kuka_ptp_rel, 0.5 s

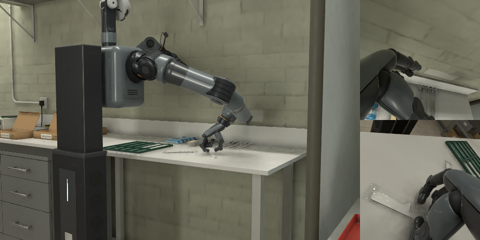R joints 25 68 -43 88 -76 83 67, 419 -272 15, 3 -4 -100, -57 82 -5, 11, tips 18 28 108, 26 65 109, 6 44 75, -13 40 67. L joints 57 48 -19 100 -109 77 -87, 592 22 418, 7 -86 -51, -90 -28 35, 96, tips 17 13 122, 29 -106 123, 6 -107 125, -18 -107 121. Torso joints 752. Base. Camera -1078 -1301 308, 77 63 -8, 63 -78 0

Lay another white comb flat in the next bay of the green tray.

R: PTP_REL {A1 0.45, A2 -2.21, A3 -1.58, A4 -3.61, A5 0.21, A6 1.46, A7 -1.03}
R: GRIP(10.8)
L: PTP_REL {A1 0.05, A2 -0.06, A3 -0.06, A4 -0.09, A5 -0.03, A6 -0.01, A7 -0.02}
